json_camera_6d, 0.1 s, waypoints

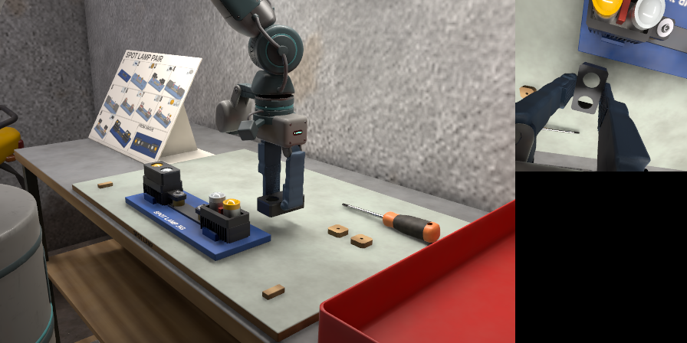R 27 42 840, 0 95 31, -59 -25 77, 39. Base. Camera 362, 0 -95 -30
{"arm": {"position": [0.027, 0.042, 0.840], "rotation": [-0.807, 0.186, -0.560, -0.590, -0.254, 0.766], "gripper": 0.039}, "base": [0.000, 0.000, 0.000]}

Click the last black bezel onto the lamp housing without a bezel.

{"arm": {"position": [0.015, 0.013, 0.820], "rotation": [-0.932, 0.138, -0.335, -0.362, -0.304, 0.881], "gripper": 0.030}, "base": [0.000, 0.000, 0.000]}
